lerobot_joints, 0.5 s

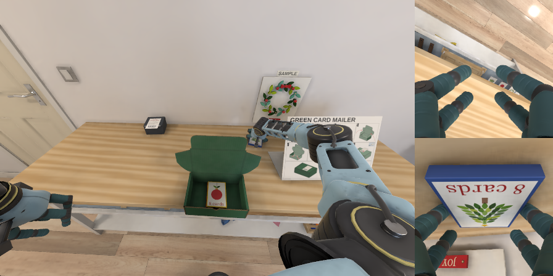R joints 81 62 -110 56 65 -39 -26, 583 -633 825, 42 -46 -79, 74 68 0, 77, tips 18 -45 131, 19 48 131, -19 42 131, -19 -43 132. L joints 95 67 -86 121 89 -91 -35, 435 244 989, 14 0 -99, 0 100 0, 27, tips 19 21 131, 19 -22 131, -19 -21 131, -19 22 131. Torso joints 672. Base. Camera 129 -41 1382, 68 -36 -64, -47 -88 0
{"right_j1.pos": 80.6, "right_j2.pos": 62.1, "right_j3.pos": -109.9, "right_j4.pos": 56.1, "right_j5.pos": 64.6, "right_j6.pos": -39.3, "right_j7.pos": -25.9, "right_grip.pos": 69, "right_thumb_x.pos": 18.4, "right_thumb_y.pos": -45.3, "right_thumb_z.pos": 131.1, "right_index_x.pos": 18.6, "right_index_y.pos": 47.6, "right_index_z.pos": 131.2, "right_middle_x.pos": -18.6, "right_middle_y.pos": 41.5, "right_middle_z.pos": 131.3, "right_ring_x.pos": -18.6, "right_ring_y.pos": -42.8, "right_ring_z.pos": 131.6, "left_j1.pos": 94.5, "left_j2.pos": 66.6, "left_j3.pos": -85.9, "left_j4.pos": 121.2, "left_j5.pos": 89.1, "left_j6.pos": -91.2, "left_j7.pos": -35.4, "left_grip.pos": 24, "left_thumb_x.pos": 18.9, "left_thumb_y.pos": 21.3, "left_thumb_z.pos": 131.3, "left_index_x.pos": 18.6, "left_index_y.pos": -22.0, "left_index_z.pos": 131.3, "left_middle_x.pos": -18.6, "left_middle_y.pos": -21.2, "left_middle_z.pos": 131.0, "left_ring_x.pos": -18.6, "left_ring_y.pos": 21.7, "left_ring_z.pos": 131.4, "t1.pos": 671.9, "forward.pos": 0.0, "left.pos": 0.0, "turn_left.pos": 0.0}

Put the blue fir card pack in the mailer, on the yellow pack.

{"right_j1.pos": 80.6, "right_j2.pos": 62.1, "right_j3.pos": -109.8, "right_j4.pos": 56.1, "right_j5.pos": 64.6, "right_j6.pos": -39.3, "right_j7.pos": -25.9, "right_grip.pos": 53, "right_thumb_x.pos": 18.4, "right_thumb_y.pos": -32.3, "right_thumb_z.pos": 130.1, "right_index_x.pos": 18.6, "right_index_y.pos": 27.7, "right_index_z.pos": 130.2, "right_middle_x.pos": -18.6, "right_middle_y.pos": 24.0, "right_middle_z.pos": 128.8, "right_ring_x.pos": -18.6, "right_ring_y.pos": -25.1, "right_ring_z.pos": 129.5, "left_j1.pos": 94.5, "left_j2.pos": 66.5, "left_j3.pos": -85.9, "left_j4.pos": 121.2, "left_j5.pos": 89.1, "left_j6.pos": -91.2, "left_j7.pos": -35.4, "left_grip.pos": 24, "left_thumb_x.pos": 18.9, "left_thumb_y.pos": 21.2, "left_thumb_z.pos": 130.8, "left_index_x.pos": 18.6, "left_index_y.pos": -21.9, "left_index_z.pos": 131.5, "left_middle_x.pos": -18.6, "left_middle_y.pos": -21.1, "left_middle_z.pos": 131.1, "left_ring_x.pos": -18.6, "left_ring_y.pos": 21.5, "left_ring_z.pos": 131.5, "t1.pos": 671.9, "forward.pos": 0.0, "left.pos": 0.0, "turn_left.pos": 0.0}
